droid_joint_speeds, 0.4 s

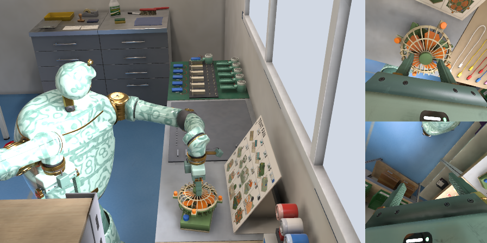R joints 147 61 -103 125 -101 123 -159, 379 -259 277, 0 0 -100, 0 100 0, 110. L joints 95 28 -68 82 132 -138 -33, 585 167 150, 0 1 -100, 69 -72 -1, 60. Torso joints 229. Base. Camera 1301 -754 1113, -56 66 -50, 78 63 -3

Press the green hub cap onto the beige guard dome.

[0.00, 0.00, 0.00, 0.00, 0.00, 0.00, 0.00, 0.00, 0.43, 0.26, -0.24, 0.44, 0.57, -0.04, 0.37, 0.45, 0.000, 0.000, 0.000, 0.000]
